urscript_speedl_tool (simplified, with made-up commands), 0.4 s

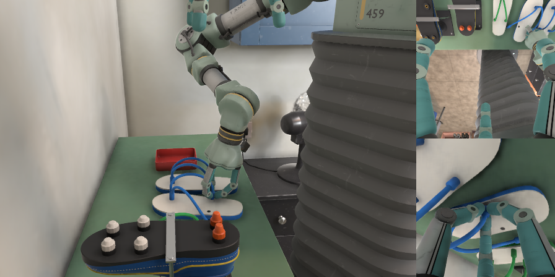R 12 442 773, -25 97 3, 34 11 -93, 6, tips 0 -10 146, 9 5 145, -11 6 145. L 23 16 530, 0 100 0, -59 0 81, 142, tips 0 82 147, 71 -41 147, -71 -41 147. Base. Camera 1257, 0 36 93, 100 0 0

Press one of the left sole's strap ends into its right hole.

right: speedl(in_tool([0.004, -0.001, 0.014, 0.00, 0.00, 0.00]), a=5)
right: rq_move(206)
right: set_thumb([0.000, 0.000, 0.000])
right: set_index([0.000, 0.000, 0.000])
right: set_middle([0.000, 0.000, 0.000])
left: speedl(in_tool([0.000, 0.000, 0.000, 0.00, 0.00, 0.00]), a=5)
left: rq_move(0)
left: set_thumb([0.000, 0.000, 0.000])
left: set_index([0.000, 0.000, 0.000])
left: set_middle([0.000, 0.000, 0.000])
set_base([0.000, 0.000, 0.000])
